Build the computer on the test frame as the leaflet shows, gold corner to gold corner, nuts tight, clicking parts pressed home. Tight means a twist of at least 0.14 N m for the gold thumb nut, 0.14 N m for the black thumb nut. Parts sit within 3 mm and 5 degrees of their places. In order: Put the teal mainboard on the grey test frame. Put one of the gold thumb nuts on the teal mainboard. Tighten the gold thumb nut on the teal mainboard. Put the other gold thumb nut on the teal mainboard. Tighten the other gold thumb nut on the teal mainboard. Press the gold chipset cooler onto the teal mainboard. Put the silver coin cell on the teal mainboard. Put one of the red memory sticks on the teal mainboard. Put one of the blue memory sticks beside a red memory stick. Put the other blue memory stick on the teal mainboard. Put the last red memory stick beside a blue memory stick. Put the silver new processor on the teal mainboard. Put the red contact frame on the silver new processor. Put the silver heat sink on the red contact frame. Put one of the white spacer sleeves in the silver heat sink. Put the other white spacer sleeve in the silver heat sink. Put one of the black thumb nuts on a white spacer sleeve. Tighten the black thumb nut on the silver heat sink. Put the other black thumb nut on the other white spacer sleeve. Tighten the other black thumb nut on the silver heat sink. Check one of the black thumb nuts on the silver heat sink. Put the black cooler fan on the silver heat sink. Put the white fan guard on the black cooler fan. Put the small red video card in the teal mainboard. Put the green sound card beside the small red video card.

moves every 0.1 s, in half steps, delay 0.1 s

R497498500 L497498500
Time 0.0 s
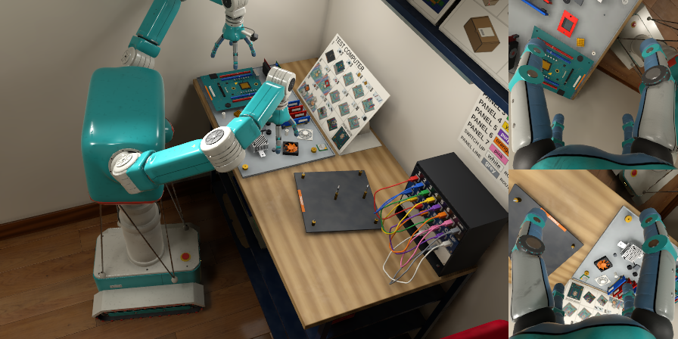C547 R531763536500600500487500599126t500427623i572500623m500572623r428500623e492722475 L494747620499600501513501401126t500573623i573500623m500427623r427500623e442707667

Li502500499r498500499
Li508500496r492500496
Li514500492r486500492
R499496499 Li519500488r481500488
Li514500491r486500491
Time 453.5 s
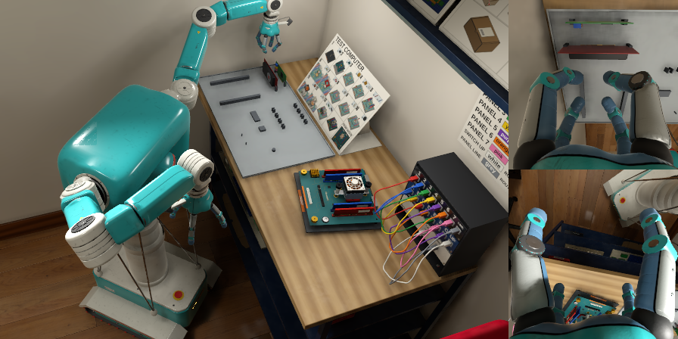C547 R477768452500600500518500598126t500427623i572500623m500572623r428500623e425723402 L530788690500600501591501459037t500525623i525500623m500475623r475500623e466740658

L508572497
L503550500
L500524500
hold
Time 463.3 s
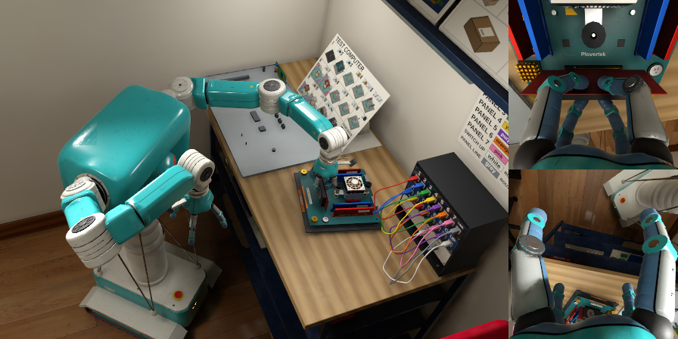C547 R477768452500600500518500598126t500427623i572500623m500572623r428500623e425722402 L574805520500600500577500436022t500517622i517500622m500481622r481500622e530757577

Lt500504500i504500500m500497500r497500500
Lt500506500i506500500m500495500r495500500
Li505500501
Lt500503501i504500501m500497501
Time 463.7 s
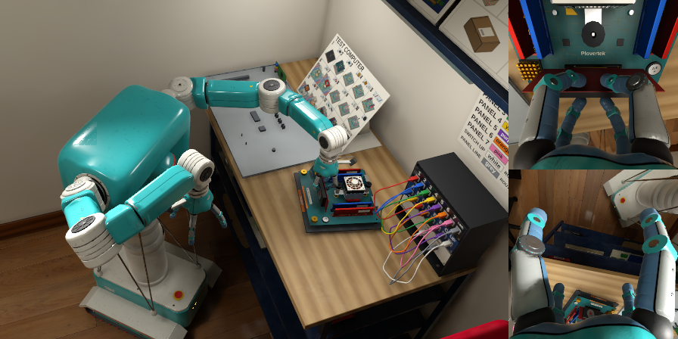C547 R477768452500600500518500598126t500427623i572500623m500572623r428500623e425723402 L574804520500600500577500436031t500522622i522500622m500477622r478500622e530757577

Lt500502501r498500501
hold
hold
hold
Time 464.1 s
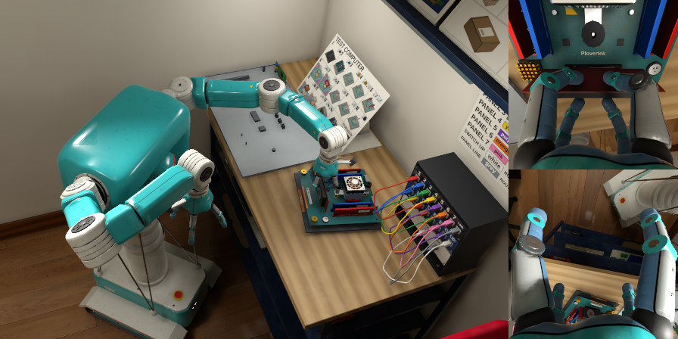C547 R477768452500600500518500598126t500427623i572500623m500572623r428500623e425723402 L574805520500600500577500436038t500526623i525500623m500474623r474500623e530757577

L499472501t500496500i496500500m500504500r505500500
L499446501t500495500i495500500m500505500r506500500
L496432504t500495500i495500500m500505500r506500500
L494432514500504500500t500495500i495500500m500505500r506500500
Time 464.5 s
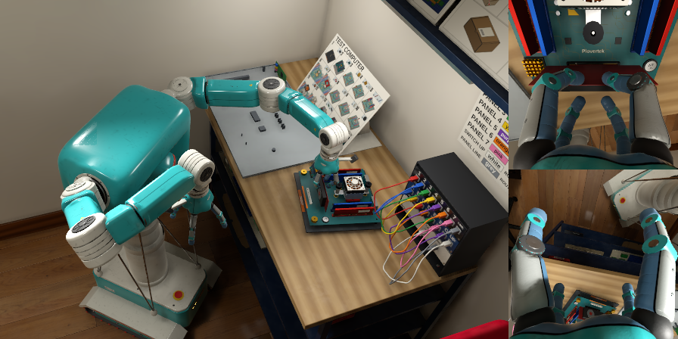C547 R477768452500600500518500598126t500427623i572500623m500572623r428500623e425723402 L574799520500600500577500436032t500523623i523500623m500477623r477500624e529754576

L493448550500512500500t500495500i495500500m500505500r505500500
L488470586500518500500t500495498i494500497m500507497r507500497
L482490609500522500500t500498500i498500500m500503500r502500500
L479504618500526500500t500495498i493500497m500507497r508500497
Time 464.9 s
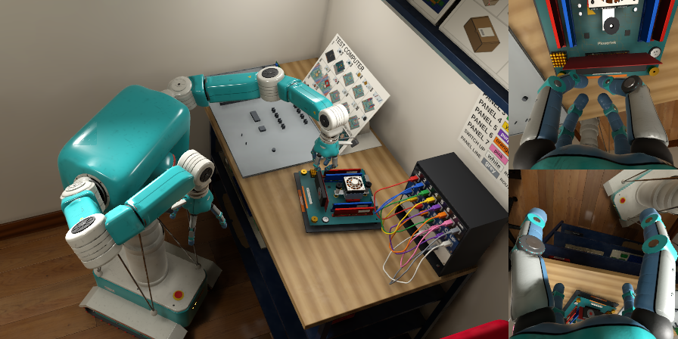C547 R477768452500600500518500598126t500427623i572500623m500572623r428500623e425723402 L573789531500600500572500430020t500517623i517500623m500483623r484500623e529749586

L481508619500526500500t500501501i501500501m500499501r499500501
L482508620501526501500t500501501i501500501
L480508620501526501500
L480508620500526500500e454494598
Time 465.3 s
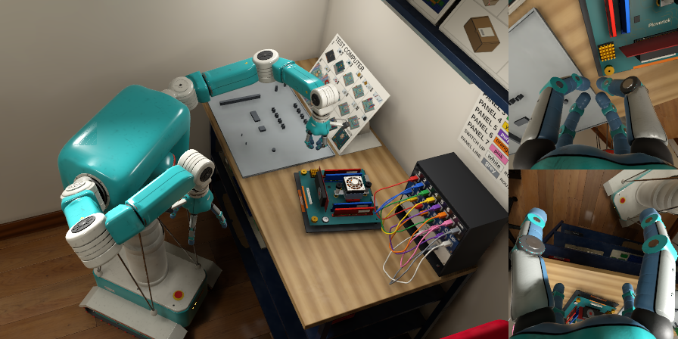C547 R477768452500600500518500598126t500427623i572500623m500572623r428500623e425723402 L568791557500600501556500417017t500515623i515500622m500485622r486500623e524750612

L480508620499526501500
L481510622499526501500
L482510620500526500500
L481508619501524499500
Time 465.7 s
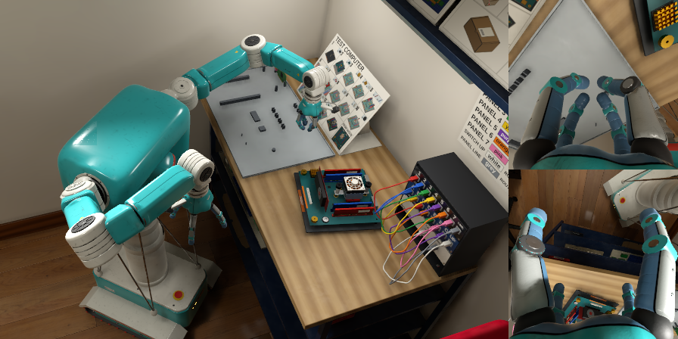C547 R477768452500600500518500598126t500427623i572500623m500572623r428500623e425723402 L564793583500600500539500408019t500516623i516500623m500484623r484500623e512749633

L481508619503524500500
L481508619501526501500
L481508619500526500500
L481508622500526500500
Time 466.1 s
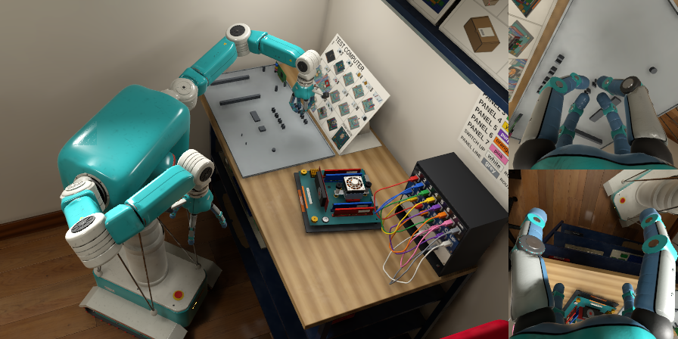C547 R477768452500600500518500598126t500427623i572500623m500572623r428500623e425723402 L560796610500600501520501402019t500516623i516500623m500484623r484500623e498747647

L481510622500526500500
L481510619500526500500
L481508619500526500500
L480508620503526500500
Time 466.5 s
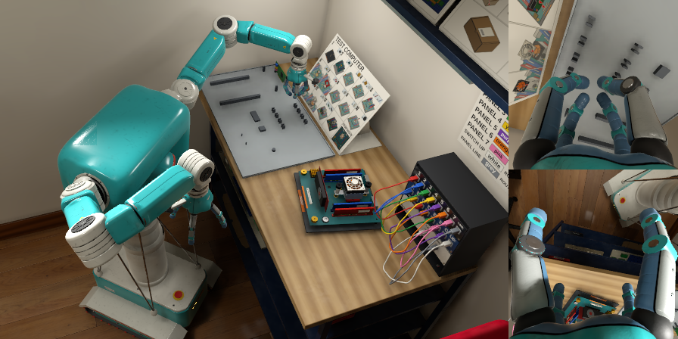C547 R477768452500600500518500598126t500427623i572500623m500572623r428500623e425723402 L556799636500600500501500400019t500516623i516500623m500484623r484500623e485744653

L480510620503528500500
L482510620500528500500
L481508619500526500500
L481508619501526499500
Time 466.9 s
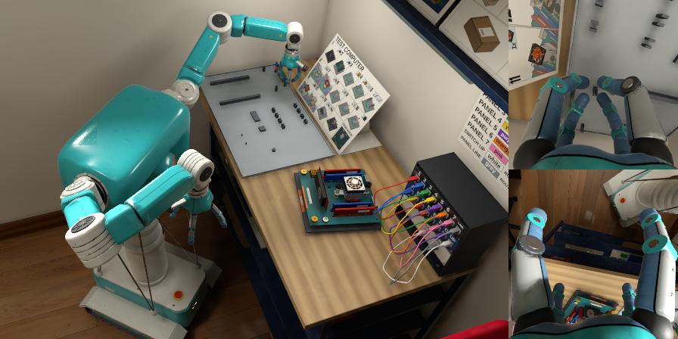C547 R477768452500600500518500598126t500427623i572500623m500572623r428500623e425722402 L551801663500600500481500402019t500516623i516500623m500484623r484500623e480742655

L479510615501526499500
L481510605501524501500
L486516576501518501500
L493522547503510500500
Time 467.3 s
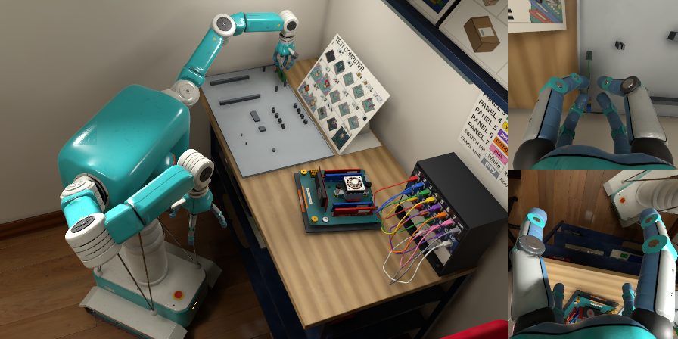C547 R477768452500600500518500598126t500427623i572500623m500572623r428500623e425722402 L547804688500600500463500407019t500516623i516500623m500484623r484500623e483745655

L497514523501504499500
L499504507500502500500
hold
hold
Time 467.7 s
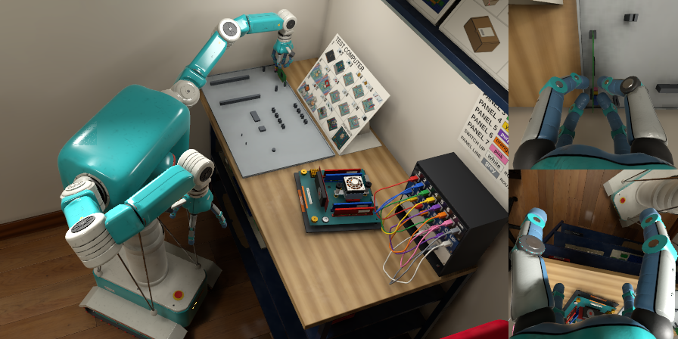C547 R477768452500600500518500598126t500427623i572500623m500572623r428500623e425722402 L546807694500600500458500409019t500516623i516500623m500484623r484500623e487748654

hold
hold
L499498499
hold
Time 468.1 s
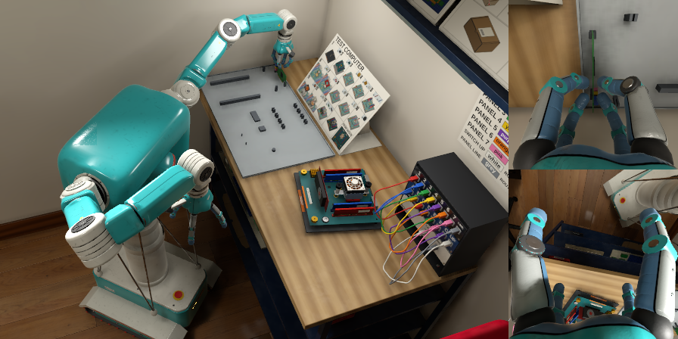C547 R477768452500600500518500598126t500427623i572500623m500572623r428500623e425722402 L546807694500600500458500409019t500516623i516500623m500484623r484500623e487748654

L500498500
hold
hold
hold
L499510501
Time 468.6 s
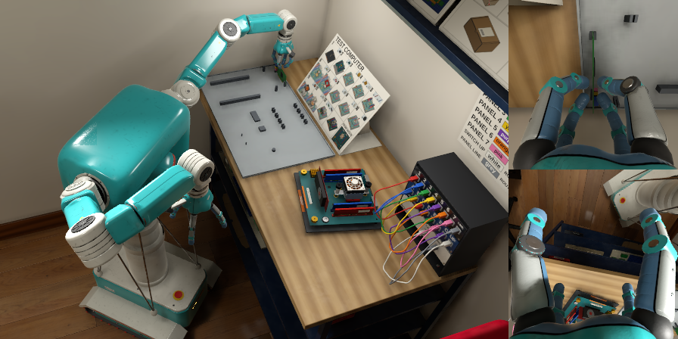C547 R477768452500600500518500598126t500427623i572500623m500572623r428500623e425722402 L547807694500600500458500409019t500516623i516500623m500484623r484500623e487748654

L499522501
L500524500
L499518499
L499508499499500499500
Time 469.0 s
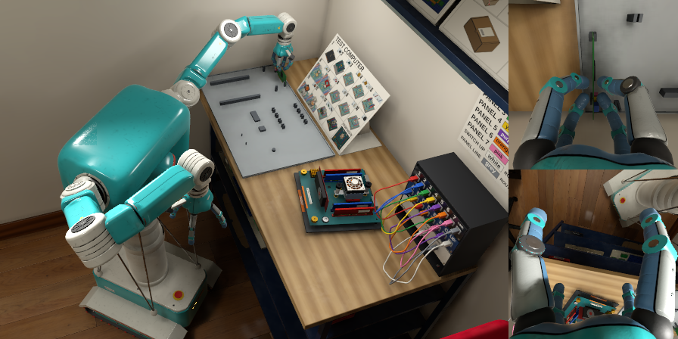C547 R477768452500600500518500598126t500427623i572500623m500572623r428500623e425722402 L547811694500600500458500409019t500516623i516500623m500484623r484500623e487749654

hold
hold
Lt500495500i497500500m500504500r504500500
Li496500500r505500500
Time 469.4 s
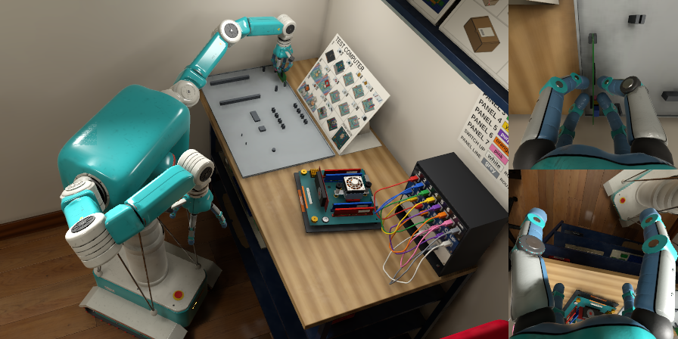C547 R477768452500600500518500598126t500427623i572500623m500572623r428500623e425722402 L547813694500600500458500409019t500516623i516500623m500484623r484500623e487749654

Lt500494500i495500500m500505500r505500500
Lt500494500i495500500m500505500r505500500
Lt500494500i495500500m500505500r505500500
Lt500494500i495500500m500505500r506500500
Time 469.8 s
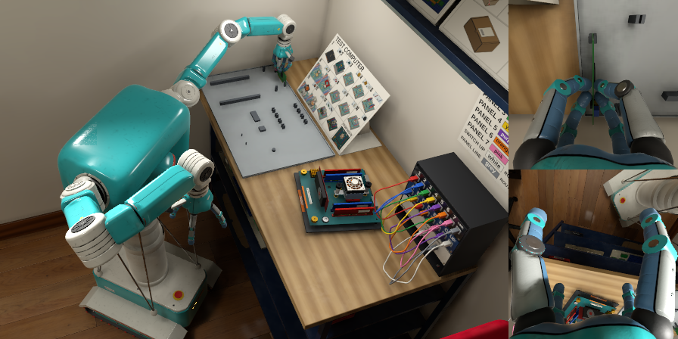C547 R477768452500600500518500598126t500427623i572500623m500572623r428500623e425722402 L547813694500600500458500409007t500509624i511500623m500489623r489500623e487749654

Lt500500499i500500499m500501499r506500499
Lt500495497i494500497m500506497r506500497
Lt500487493i484500491m500516491r515500490
Lt500481488i476500484m500524484r523500483
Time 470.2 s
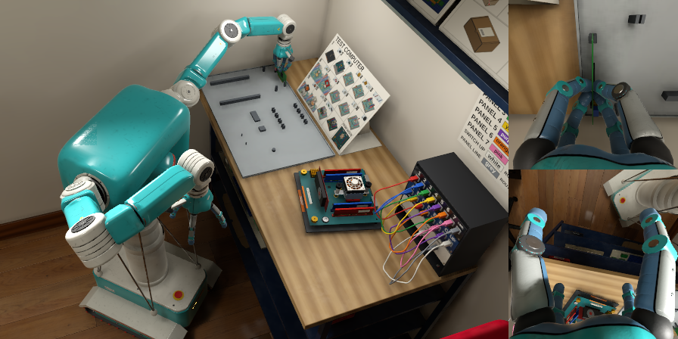C547 R477768452500600500518500598126t500427623i572500623m500572623r428500623e425722402 L547813694500600500458500409003t500507624i509500623m500491623r493500624e487749654

Lt500480487i475500483m500525483r525500481
Lt500481487i477500483m500523483
hold
hold
L499474501
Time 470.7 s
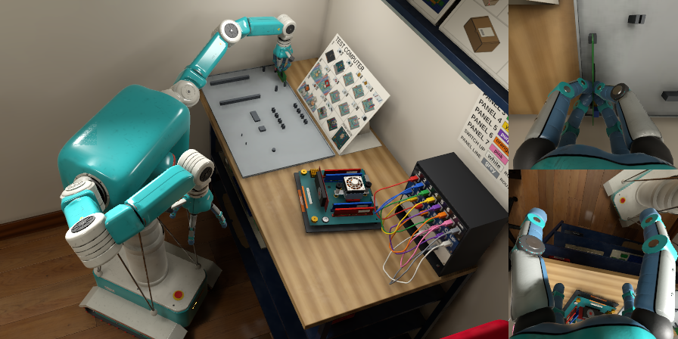C547 R477768452500600500518500598126t500427623i572500623m500572623r428500623e425722402 L547813694500600500458500409000t500506624i507500622m500493622r494500623e487749654

L500448500
L499432496
L499430487
L504444453500502500500
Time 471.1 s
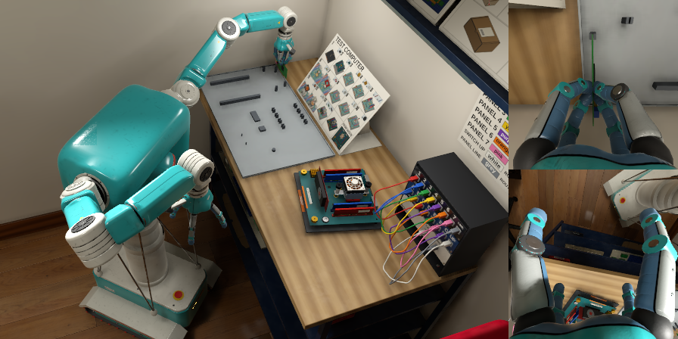C547 R477768452500600500518500598126t500427623i572500623m500572623r428500623e425722402 L547802693500600500458500409000t500506623i507500622m500493622r494500623e486747654

L508464415500504500500r523501483
L509482394500504500500
L512494385500504500500
L513500381500506500500
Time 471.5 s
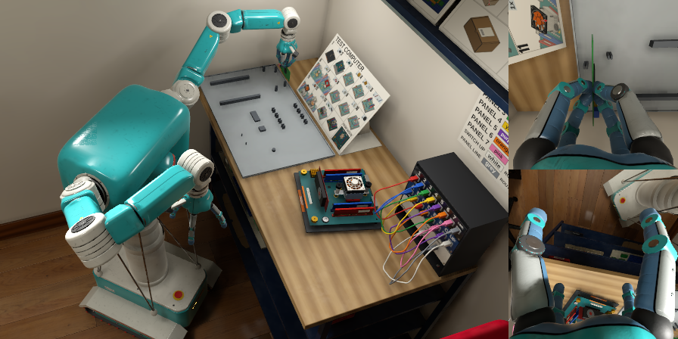C547 R477768452500600500518500598126t500427623i572500623m500572623r428500623e425722402 L549795674500600501456501410000t500506623i507500622m500493622r494500623e479742655

L512502380497506500500
L509500380497504500500
L511500378499504501500
L512500380500506500500
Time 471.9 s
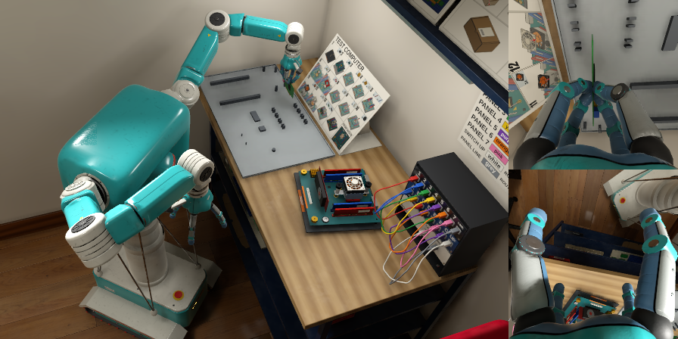C547 R477768452500600500518500598126t500427623i572500623m500572623r428500623e425722402 L551796647500600500452500412000t500506623i507500622m500493622r494500623e479741655

L512502380499506499500
L512500380497504500500
L511500381499504501500
L512500380500506500500t500481487i477501484m499523484r523501483
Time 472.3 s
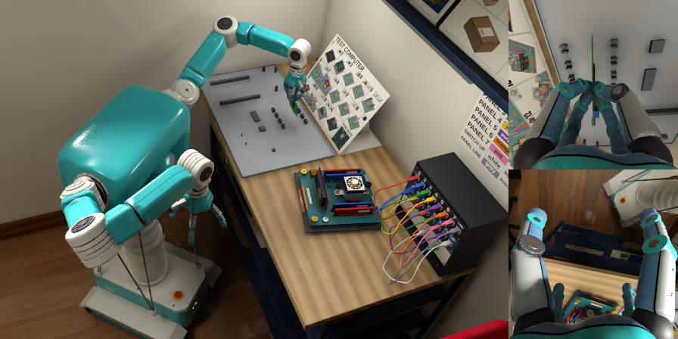C547 R477768452500600500518500598126t500427623i572500623m500572623r428500623e425722402 L555797621500600500449500414000t500506623i507500622m500493622r494500623e488744652

L511500381500506500500i477501484m499523484r523501484e566522461
L509500380499506501500i477501484m499523484r523501484e568516452
L511498378i477501484m499523484r523501484e569518444
L511500378499504499500i477501483m499523483r523501483e569526439
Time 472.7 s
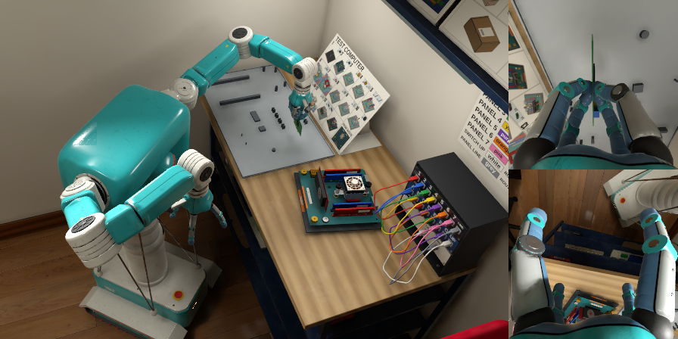C547 R477768452500600500518500598126t500427623i572500623m500572623r428500623e425723402 L557797594500600500445500416000t500506623i507500622m500493622r494500623e502750644

L511502381499506499500i477502484m499523484r523502483e566524430
L509502383500506500500i477502483m499523483r523502483e563518419
L509500380500506500500t499481486i477502483m499523483r523502483
L511498381i477502484m499523484r523502484
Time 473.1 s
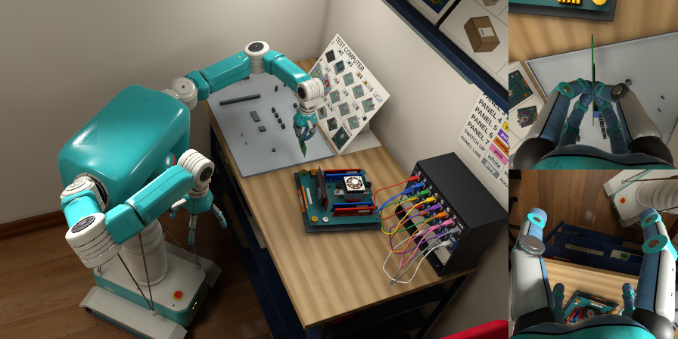C547 R477768452500600500518500598126t500427623i572500623m500572623r428500623e425722402 L560798567500600500442500419000t500506623i507500622m500493622r494500623e517754628

L511498381500504500500i477502484m499523484r523502484
L511500381500506500500i477502484m499523484r523502484
L509500383499506499500t499481487i477502484m498523484r523502484
L509500385499506499500t499481487i477502484m498523484r523502484
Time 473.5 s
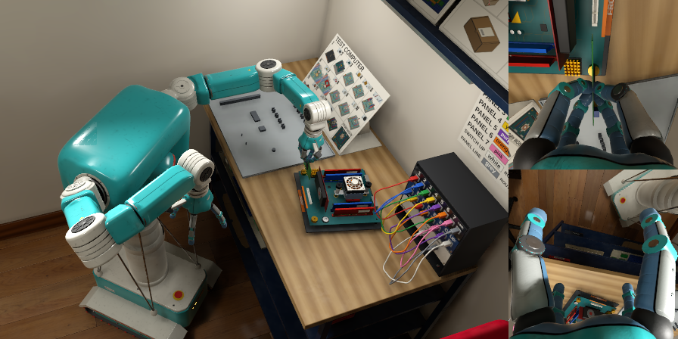C547 R477768452500600500518500598126t500427623i572500623m500572623r428500623e425722402 L563799541500600501439500421000t500506623i507500622m500493622r494500623e528757606

L508502395t499481487i477502484m498523484r523502484
L505510424500504500500t499481487i477502484m498523484r523502484
L503518455t499481487i477502484m498523484r523502484
L500512480t499481487i477502484m498523484r523502484
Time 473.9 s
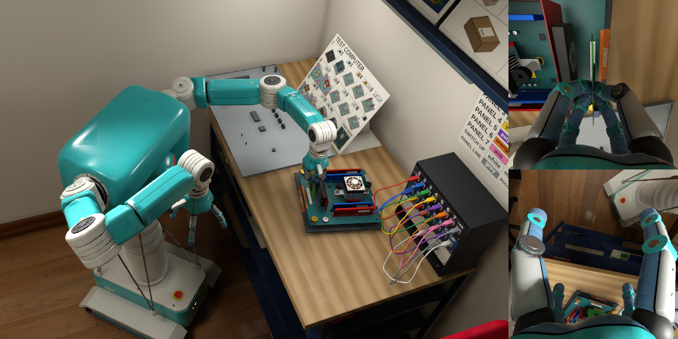C547 R477768452500600500518500598126t500427623i572500623m500572623r428500623e425722402 L565801520499600501436500423000t500506623i507500622m500493622r494500623e530758584

L499502496t499481487i477502484m498523484r522502484
L499496501500500497500t499481487i477502484m498523484r522502484
Lt499481487i477502484m498523484r522502484
Lt499481487i477502484m498523484r523502484
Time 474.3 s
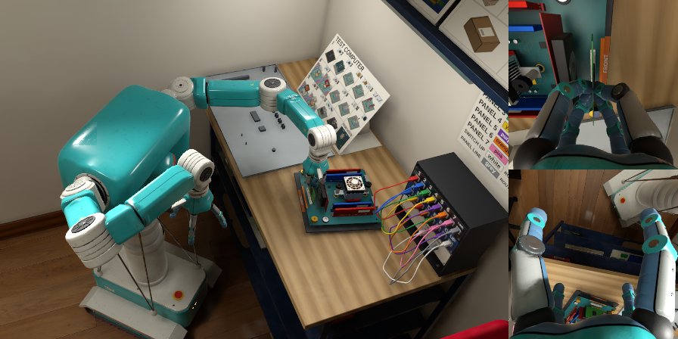C547 R477768452500600500518500598126t500427623i572500623m500572623r428500623e425722402 L565802519501600501436501423000t500506623i507500622m500493622r494500623e530759581

Lt499481487i477502484m498523484r522503484
Lt499481487i477503484m498523484r522503484
Lt499481486i477503483m498523483r522503484
Lt499481486i477503483m498523483r522503484
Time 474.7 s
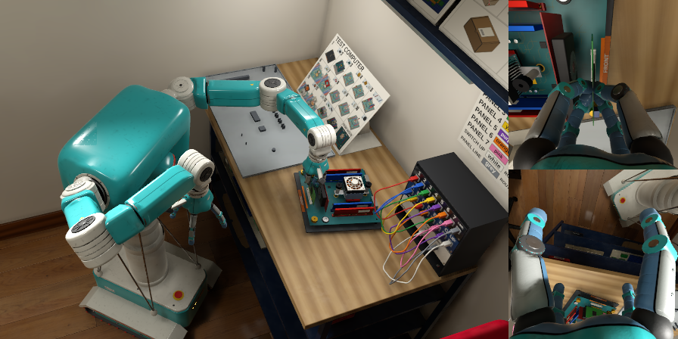C547 R477768452500600500518500598126t500427623i572500623m500572623r428500623e425723402 L565802519501600501436501423000t500506623i507500622m500493622r494500623e530759581

Lt499481486i477503483m498523483r522503484
Lt499481487i477503484m498522484r522503484
Lt499480487i477503484m498522484r522503484
Lt499480487i477503484m498522484r522503485
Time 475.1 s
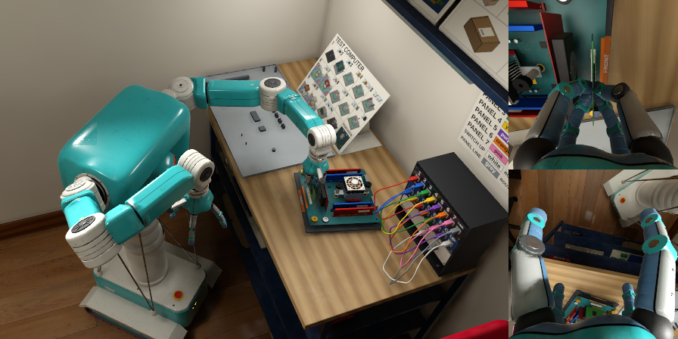C547 R477768452500600500518500598126t500427623i572500623m500572623r428500623e425723402 L565802519501600500436501423000t500506623i507500622m500493622r494500623e530759581

L497500500t499480486i477503484m498522484r522503484
L497508500500500503500t499480486i477503484m498522484r522503484
L499512499t499480486i477503484m498522484r522503484
L500512500501502501500t499480486i477503484m498522484r522503484
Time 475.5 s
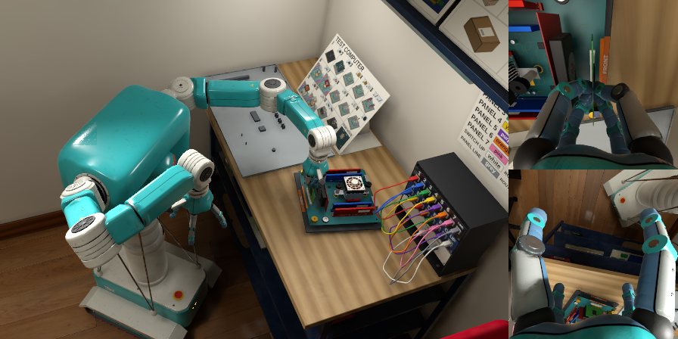C547 R477768452500600500518500598126t500427623i572500623m500572623r428500623e425723402 L565804519499600501436500423000t500506623i507500622m500493622r494500623e530759581

L499508501t499480486i477503484m498522484r522503485
L499502501500500500500t499480486i477503484m497522484r522503485
L499498501t499480486i477503484m497522484r522503485
Lt499480486i477503484m497522484r523503484
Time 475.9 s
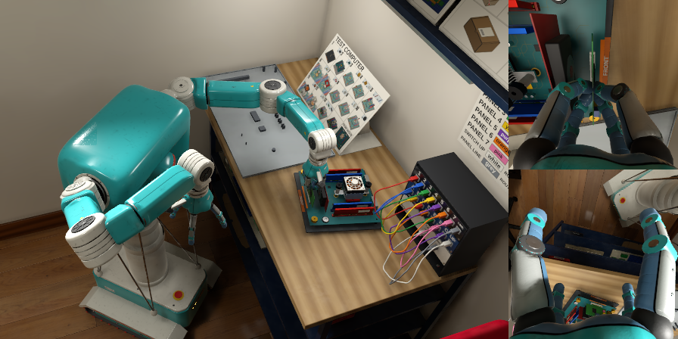C547 R477768452500600500518500598126t500427623i572500623m500572623r428500623e425723402 L565805519499600501436500424000t500506623i507500622m500493622r494500623e530761581

Lt499480486i478503484m497522484r523503484
L499502501t499480486i478503484m497522484r523503484
L499508501t499480486i478503484m497522484r522503484
L497514500t499480486i478503484m497522484r522503484
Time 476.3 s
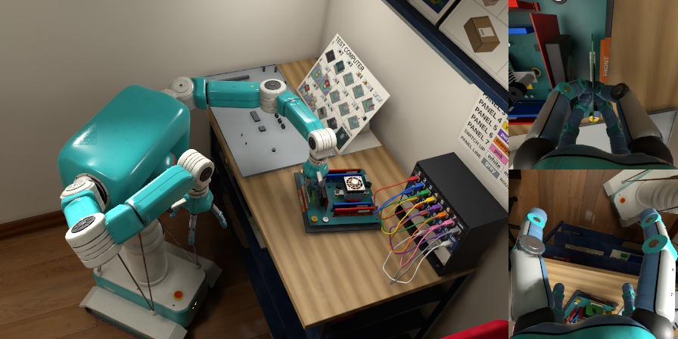C547 R477768452500600500518500598126t500427623i572500623m500572623r428500623e425722402 L565805519499600501436500423000t500506623i507500622m500493622r494500623e530761581

L497520500t499480486i478503484m497522484r522503484
L499522501t499480486i478503484m497522484r522503485
Lt500482488i477500483m500523483r524500482
L497518500
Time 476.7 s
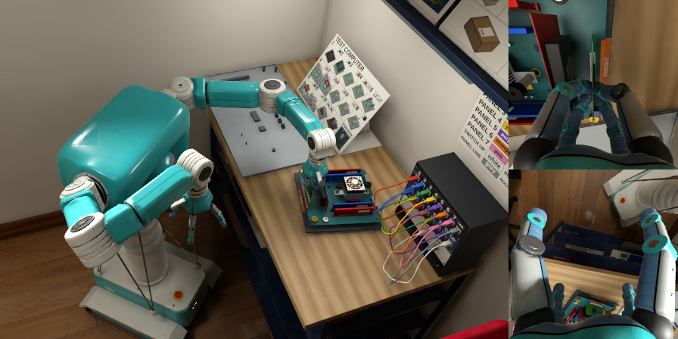C547 R476768452500600500518500598126t500427623i572500623m500572623r428500623e425722402 L565806519500600500436500423000t500505623i507500622m500493622r494500623e530761581

L497510500
L497502500
L497492500
L497488500
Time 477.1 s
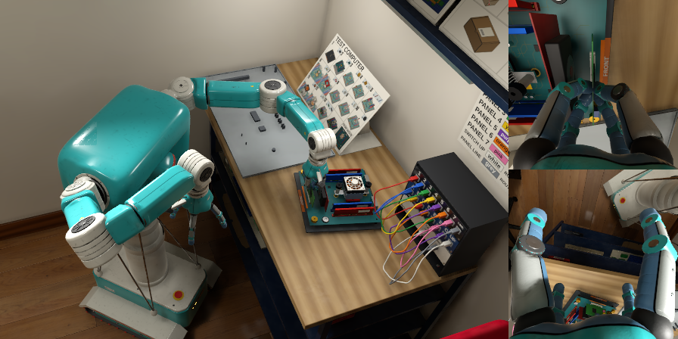C547 R477769452500600500518500598126t500427623i572500623m500572623r428500623e425723402 L565806519499600501436500423000t500506623i507500622m500493622r494500623e530761581

hold
hold
Lt500490494i487500492m500513492r513500492
Lt500499500i499500500m500501500r501500500
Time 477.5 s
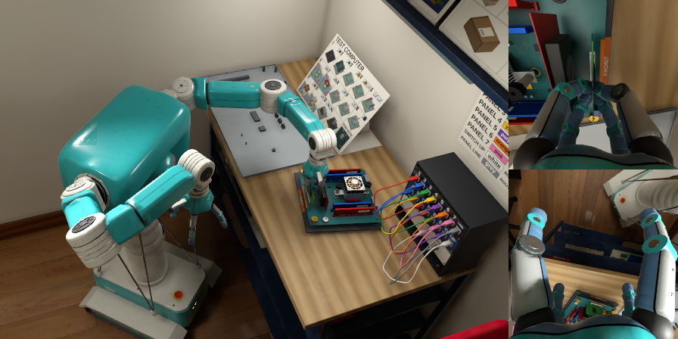C547 R477768452500600500518500598126t500427623i572500623m500572623r428500623e425723402 L565806519499600501436500423000t500506623i507500622m500493622r494500623e530761581

Lt500501500i501500500m500499500r499500500
Lt500502499i502500499m500498499r498500499
Lt500503499i503500499m500497499r497500499
Lt500507499i506500499m500494499r494500499
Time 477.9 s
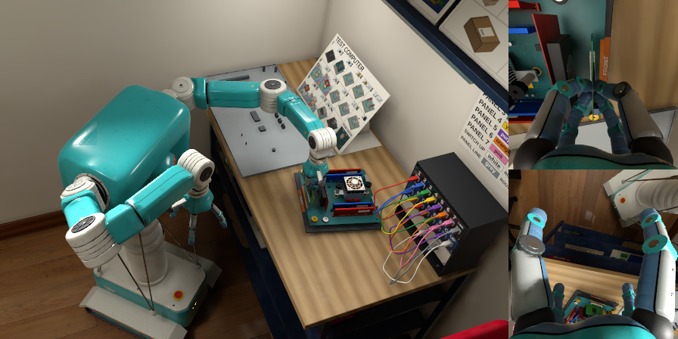C547 R477768452500600500518500598126t500427623i572500623m500572623r428500623e425722402 L565804519499600501436500423006t500509624i510500623m500490623r491500623e530760581

Li507500500m500494500r495500500
Lt500504500i504500501m500496501
Lt500501500i500500501m500499501
hold
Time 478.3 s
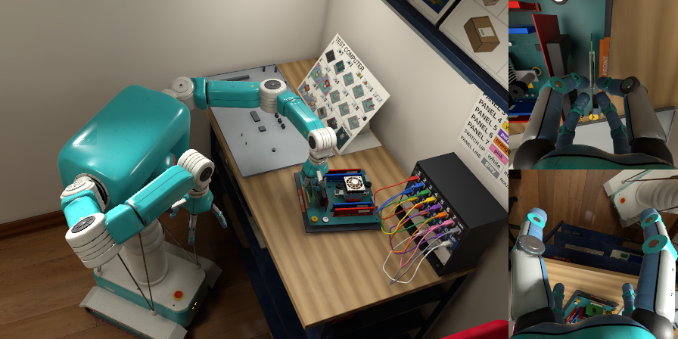C547 R477768452500600500518500598126t500427623i572500623m500572623r428500623e425722402 L565804519499600501436500423017t500515623i516500623m500484623r486500623e530760581

Lm500501500
hold
hold
L499474501t500508500i509500500m500492500r491500500
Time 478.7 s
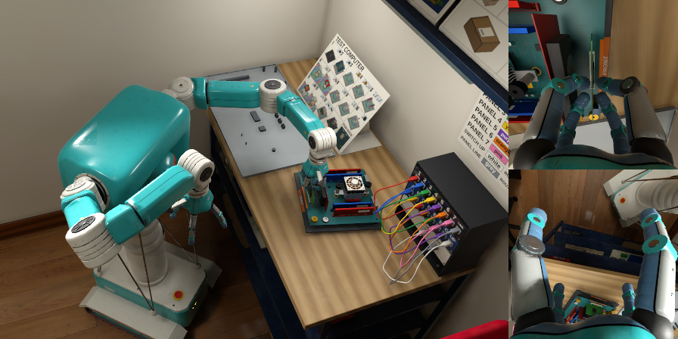C547 R477768452500600500518500598126t500427623i572500623m500572623r428500623e425723402 L565805519499600501436500423017t500515623i515500623m500485623r486500623e530760581

L499448501t500517500i517500500m500483500r483500500
L496434499t500523500i524500500m500476500r476500500
L487432499t500526500i527500500m500473500r473500500
L463438497t500526500i528500500m500472500r472500500
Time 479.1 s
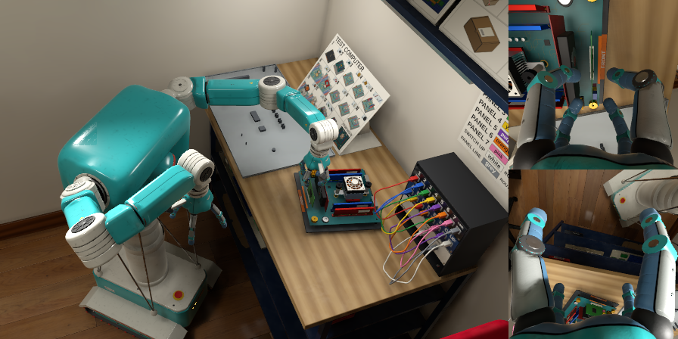C547 R477768452500600500518500598126t500427623i572500623m500572623r428500623e425723402 L565794519499600501436500423054t500535623i533500624m500467624r468500623e530756580

L436448496t500526500i529500500m500472500r471500500e493458521
L414462496t500523500i527500499m500473499r472500499e493460530
L400474496t500515500
L395482495t500509499i509500499r491500499
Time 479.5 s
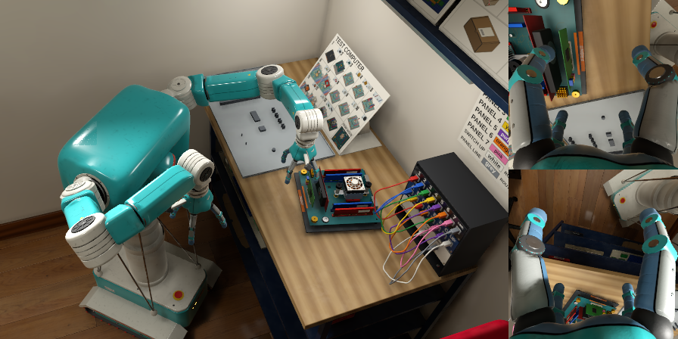C547 R477768452500600500518500598126t500427623i572500623m500572623r428500623e425722402 L550784518500600501436501423121t500567624i567500624m500433624r432500624e528748583

L395482492
L397480494
L401482495
L421486495
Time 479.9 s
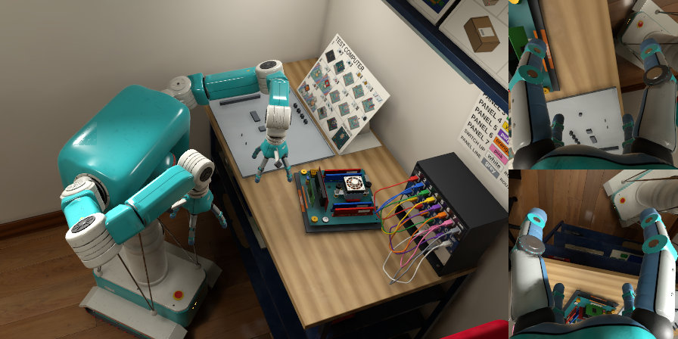C547 R477768452500600500518500598126t500427623i572500623m500572623r428500623e425723402 L527781516500600501436501423126t500573623i573500623m500427623r427500623e528744586

L442490496500500503500
L469492497
hold
hold
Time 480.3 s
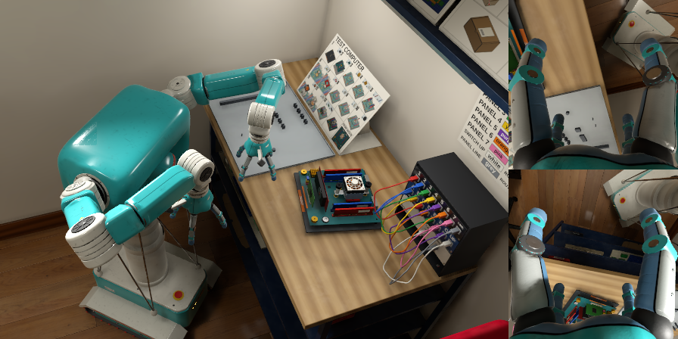C547 R477768452500600500518500598126t500427623i572500623m500572623r428500623e425722402 L517780515499600501436500423126t500573623i573500623m500427623r427500623e527742585

L499498501
hold
hold
hold
